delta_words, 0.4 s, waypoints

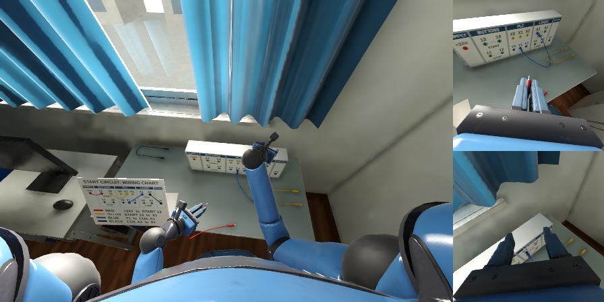R 200 573 458, 49 57 66, 80 1 -60, 60. L -106 673 213, 51 59 62, 76 4 -65, 11. Base. Camera 940, 0 79 61, 100 0 0

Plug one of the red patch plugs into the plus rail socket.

R right 0 L left 78 up 18 away 80 tipaway 4 ccw 18 tipleft 3 close 11 B500500500
